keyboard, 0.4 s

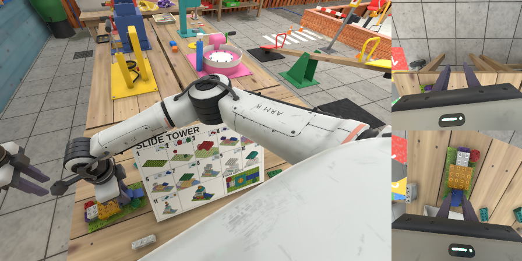R -242 553 178, 0 100 0, -46 0 89, 31. L -516 530 199, 0 100 0, -46 0 89, 41. Base. Head -29 50. Camera 608, 0 77 64, 100 0 0

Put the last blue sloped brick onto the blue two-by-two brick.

R> f12 x10
